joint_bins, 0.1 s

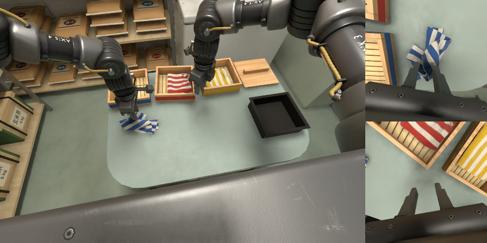R joints 93 19 -111 86 -70 3 115, 564 -171 138, 2 -1 -100, 68 -73 2, 39. L joints 96 9 -127 92 -53 4 73, 518 113 91, 0 0 -100, -98 17 0, 30. Torso joints 806. Camera 115 -13 684, 48 -9 -87, -18 -98 0

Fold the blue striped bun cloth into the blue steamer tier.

128 129 129 132 128 127 130 97 126 127 127 127 129 127 124 70 128
